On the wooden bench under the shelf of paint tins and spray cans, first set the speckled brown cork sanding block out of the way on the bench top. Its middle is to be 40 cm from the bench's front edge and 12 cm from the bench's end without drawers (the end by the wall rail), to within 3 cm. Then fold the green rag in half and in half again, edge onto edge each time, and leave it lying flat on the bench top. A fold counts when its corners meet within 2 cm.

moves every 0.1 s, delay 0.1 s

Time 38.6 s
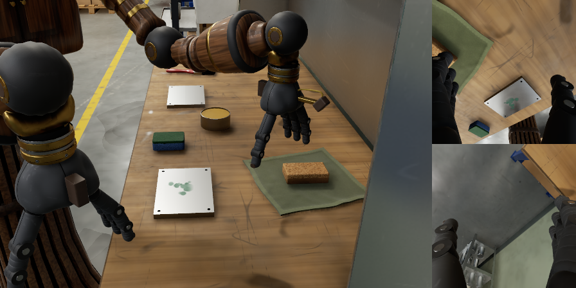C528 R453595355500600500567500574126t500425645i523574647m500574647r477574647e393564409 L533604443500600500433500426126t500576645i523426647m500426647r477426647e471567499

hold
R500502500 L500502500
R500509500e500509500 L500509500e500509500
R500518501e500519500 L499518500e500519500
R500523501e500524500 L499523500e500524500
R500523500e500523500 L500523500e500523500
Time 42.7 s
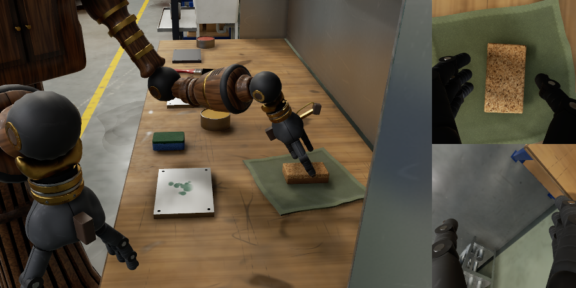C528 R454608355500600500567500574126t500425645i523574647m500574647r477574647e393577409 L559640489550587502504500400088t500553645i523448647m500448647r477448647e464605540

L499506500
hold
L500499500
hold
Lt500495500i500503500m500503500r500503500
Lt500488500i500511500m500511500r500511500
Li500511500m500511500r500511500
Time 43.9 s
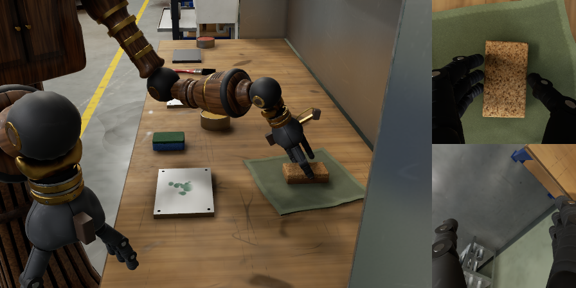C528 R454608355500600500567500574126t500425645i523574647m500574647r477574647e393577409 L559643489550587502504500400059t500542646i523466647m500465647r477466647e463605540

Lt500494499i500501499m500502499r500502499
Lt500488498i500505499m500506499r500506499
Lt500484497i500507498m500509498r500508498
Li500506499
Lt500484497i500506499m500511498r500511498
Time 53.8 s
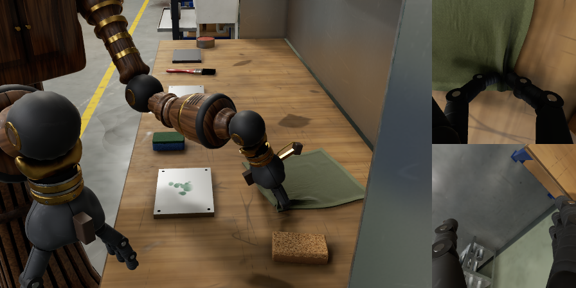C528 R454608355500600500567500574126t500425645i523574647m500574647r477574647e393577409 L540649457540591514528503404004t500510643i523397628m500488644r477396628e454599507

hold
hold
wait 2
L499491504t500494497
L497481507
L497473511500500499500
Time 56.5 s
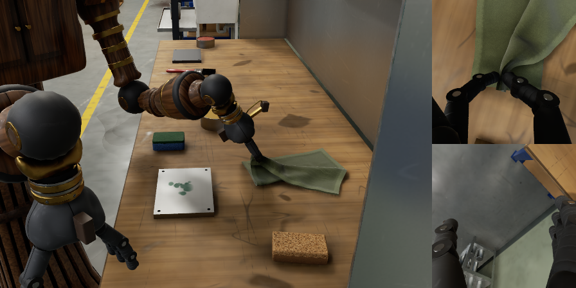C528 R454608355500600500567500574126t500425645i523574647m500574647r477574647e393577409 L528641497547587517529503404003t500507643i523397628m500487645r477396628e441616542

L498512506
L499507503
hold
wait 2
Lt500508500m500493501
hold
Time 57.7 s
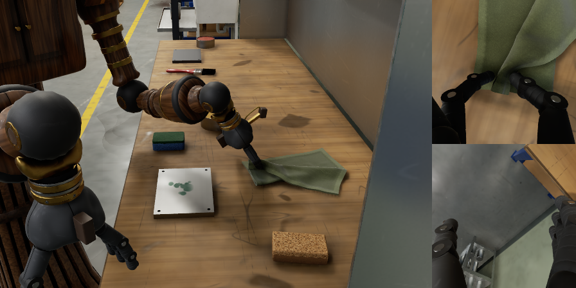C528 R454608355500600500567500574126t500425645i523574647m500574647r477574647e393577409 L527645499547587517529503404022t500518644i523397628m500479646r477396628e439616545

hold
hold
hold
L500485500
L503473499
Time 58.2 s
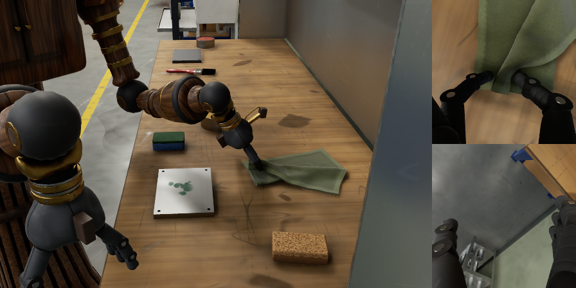C528 R454608355500600500567500574126t500425645i523574647m500574647r477574647e393577409 L527645499547587518529504404029t500524645i523397628m500478647r477396628e439616545

L517474491499501502500
L531483483499502504500
L541492477499503505500
L545498474498504505500
L547499474498504505500
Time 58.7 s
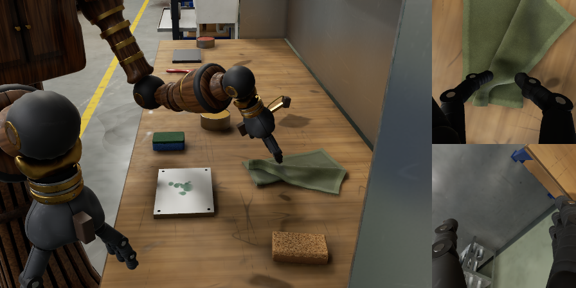C528 R454608355500600500567500574126t500425645i523574647m500574647r477574647e393578409 L541635491542590515526504403029t500524645i523397628m500478647r477396628e453610538

L546498475498503505500
L544498476498503504500
L540499477498504504500
L531499482498503503500
L521499488498502502500
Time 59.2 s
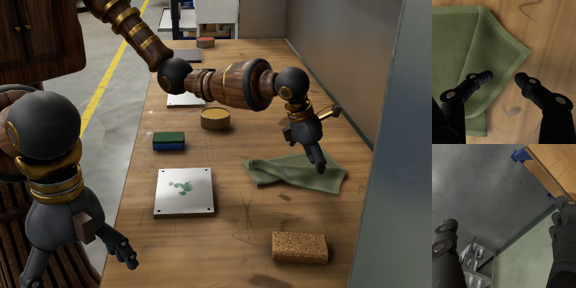C528 R454608355500600500567500574126t500425645i523574647m500574647r477574647e393578410 L565635478534594509519503402029t500524645i523397628m500478647r477396628e474593522

L510500494
hold
L499499500
hold
L501501501
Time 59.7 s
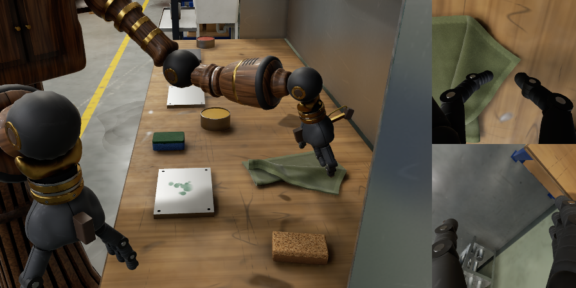C528 R453608355500600500567500574126t500425645i523574647m500574647r477574647e393577409 L569635475533594508518502402029t500524645i523397628m500478647r477396628e478587518

L507508502
L512515504
L512520504
L509522504
L505518502
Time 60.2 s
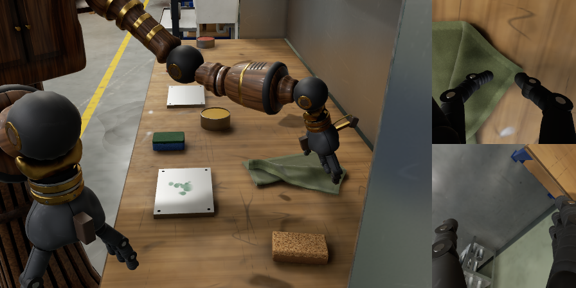C528 R454608355500600500567500574126t500425645i523574647m500574647r477574647e393577409 L573642477533594508518502402029t500524645i523397628m500478647r477396628e481583517

L501514501
L500510500
L500509500
L500505500
hold
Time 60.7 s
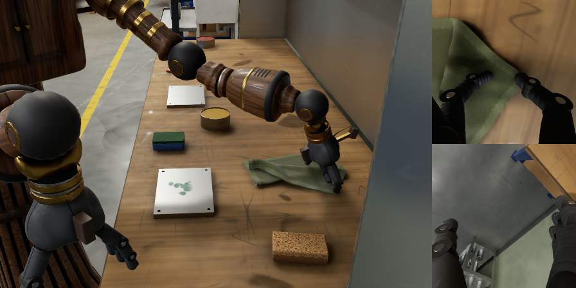C528 R453608355500600500567500574126t500425645i523574647m500574647r477574647e393577409 L574649477533594508518502402029t500523644i523397628m500477647r477396628e482581516

hold
Lt500498500m500503500
Lt500491500m500508498
Lt500491499
Lt500491499m500508497
Lt500490498m500507498
Lt500490498m500507498
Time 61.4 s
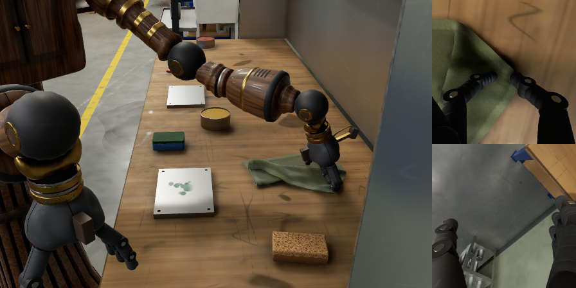C528 R453608355500600500567500574126t500425645i523574647m500574647r477574647e393577409 L574649477534594508518501402015t500516644i523397628m500484645r477396628e482581516

Lt500490498m500506499
Lt500491498m500506499
Lt500491498
Lm500507498
hold
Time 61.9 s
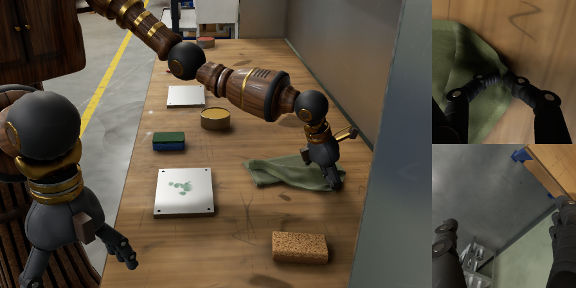C528 R453608355500600500567500574126t500425645i523574647m500574647r477574647e393577409 L574649477534594508518502402003t500507643i523397628m500487645r477396628e482581516

hold
L499492504500501500500
L500482507500502501500t500494497
L501475512500503501500
L501471516500505501500
L500471521501507501500
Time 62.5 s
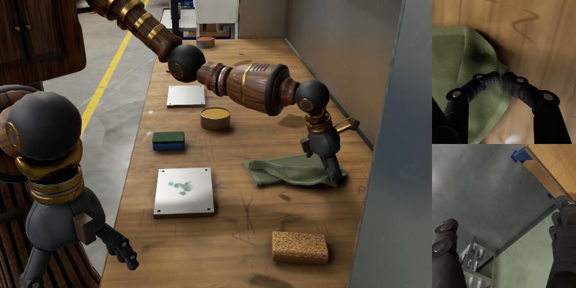C528 R454608355500600500567500574126t500425645i523574647m500574647r477574647e393577409 L574643480533594507515502401003t500507643i523397628m500487645r477396628e481584520

L501472527501509502500
L501478532500510502500
L501484535500511502500
L501492538501512503500
L502499538501513503500
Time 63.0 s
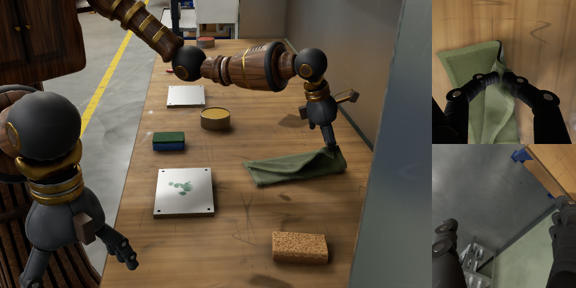C528 R454608355500600500567500574126t500425645i523574647m500574647r477574647e393577409 L575630495531595502498503400002t500507643i523397628m500487645r477396628e483588535

L502509536500512502500
L501515531500510502500
L500516523500507502500
L501512515500505501500
L500506507
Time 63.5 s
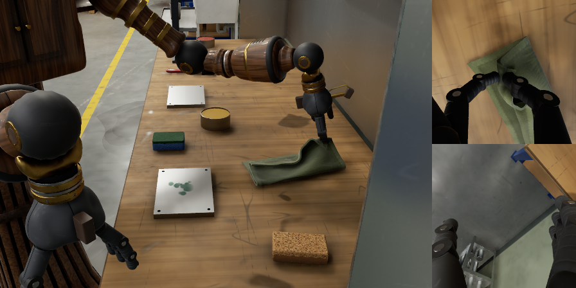C528 R454608355500600500567500574126t500425645i523574647m500574647r477574647e393577409 L575635512527596497478503402002t500507643i523397628m500487645r477396628e483589552

hold
L500500500
hold
hold
L500510504500501500500
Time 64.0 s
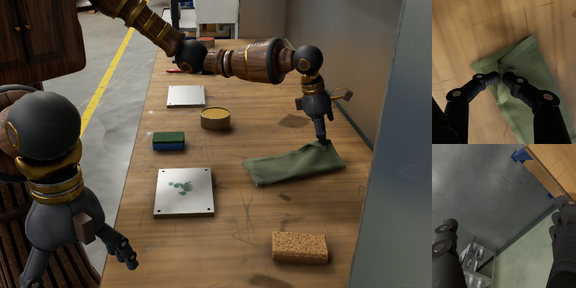C528 R454608355500600500567500574126t500425645i523574647m500574647r477574647e393577409 L576636514527596496476503403002t500507643i523397628m500487645r477396628e483589553

L500519508501503501500
L500521509501503501500
L500517508500502500500
L500510505
L500503502500501500500
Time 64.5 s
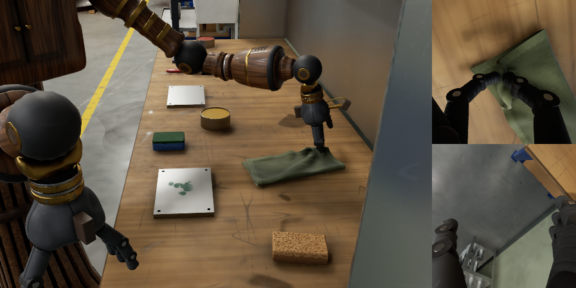C528 R454608355500600500567500574126t500425645i523574647m500574647r477574647e393577409 L576645517526597496473503404002t500507643i523397628m500487645r477396628e482590554

hold
hold
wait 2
Lt500508500m500493501
hold
Lt500508501
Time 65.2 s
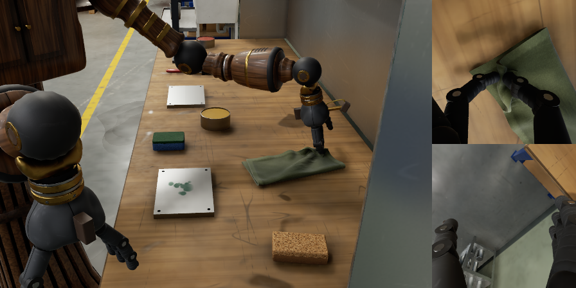C528 R454608355500600500567500574126t500425645i523574647m500574647r477574647e393577409 L576646518526597496472503404004t500508643i523397628m500486645r477396628e482590554

Lt500510501m500494501
Lt500511502
Lt500510501
hold
hold
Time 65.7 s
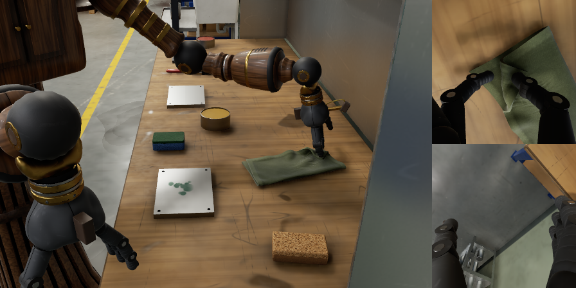C528 R454608355500600500567500574126t500425645i523574647m500574647r477574647e393577409 L576646517526597496472503404025t500521645i523397628m500478646r477396628e482590554

hold
hold
hold
L499486500
L497473499500501500500
L488474496500507500500
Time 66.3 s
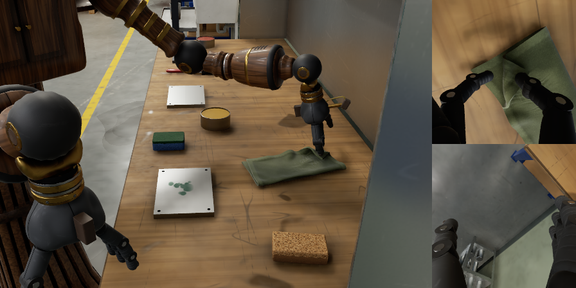C528 R454608355500600500567500574126t500425645i523574647m500574647r477574647e393577409 L576642517526597496471503404029t500525645i523397628m500478646r477396628e482590555

L479483492500513500500
L473491489500517500500
L471496488500518501500
L471499488500518501500
L471499487499518500500
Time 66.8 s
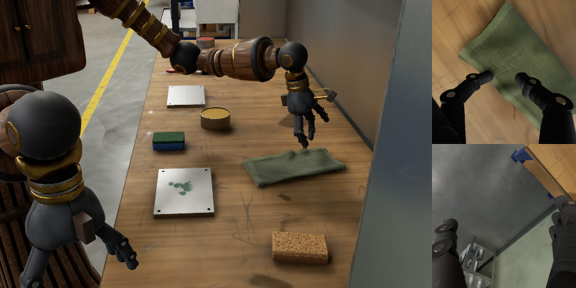C528 R454608355500600500567500574126t500425645i523574647m500574647r477574647e393577409 L563635512524597489447504415029t500525645i523397628m500478646r477396628e478593562

L470500487499518500500
L470499488500519501500
L471499488500519501500
L471499488500518501500
L470499487500518500500
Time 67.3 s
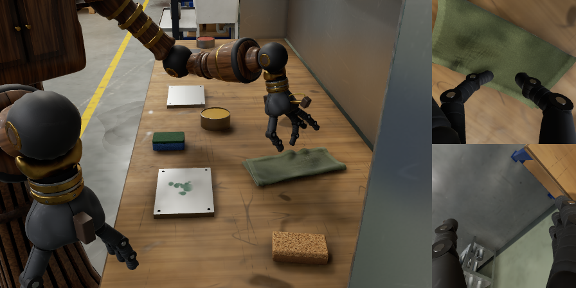C528 R454608355500600500567500574126t500425645i523574647m500574647r477574647e393577409 L547635505519597482421504439029t500525645i523397628m500478646r477396628e472597568

L471499487500518500500
L473499489500517501500
L476499490499515501500
L481500492500512501500
L487500495500508500500
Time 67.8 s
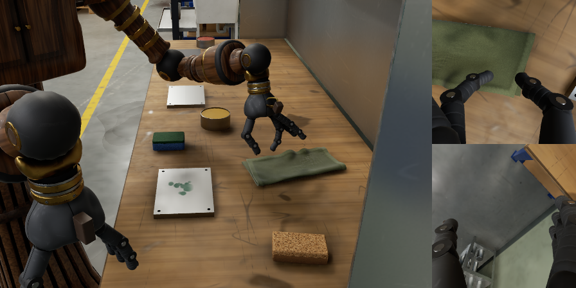C528 R454608355500600500567500574126t500425645i523574647m500574647r477574647e393577409 L532635498512597477406503466029t500525645i523397628m500478646r477396628e466600570

L494499497500504500500
hold
hold
hold
L501509500500499500500
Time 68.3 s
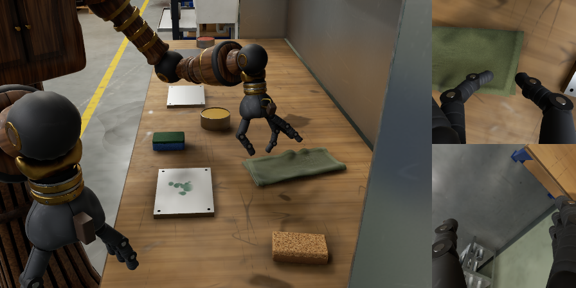C528 R454608355500600500567500574126t500425645i523574647m500574647r477574647e393577409 L530634497510597476404503471029t500525645i523397628m500478646r477396628e465602569

L503519499
L503523498500498500500
L503522499
L502518499
L501514499
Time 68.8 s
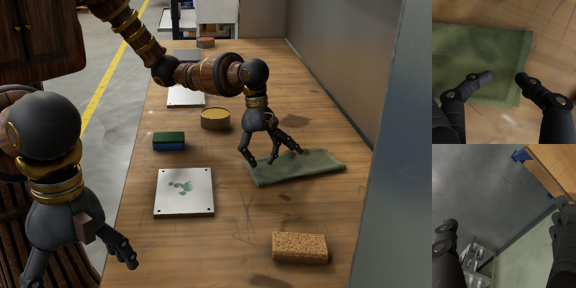C528 R454608355500600500567500574126t500425645i523574647m500574647r477574647e393577409 L531645497511597477405503469029t500525645i523397628m500478646r477396628e463604567

L500510500
L499508501
L499505501
L500504501500499500500
hold
